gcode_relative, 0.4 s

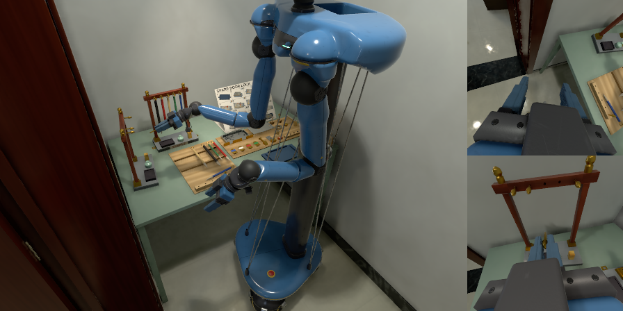R 598 -331 1075, 93 12 -34, 16 -98 7, 11. L 421 222 1063, 62 -23 -75, -23 -97 11, 62. Base. Camera 490 962 1851, -17 -77 -61, -97 23 -1

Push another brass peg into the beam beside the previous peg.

T1 G91 G1 X53.6 Y-28.0 Z35.2 A5.5 B-14.2 C-0.8 S0.3
T2 G91 G1 X0.0 Y0.0 Z0.0 A0.0 B0.0 C0.0 S61.3
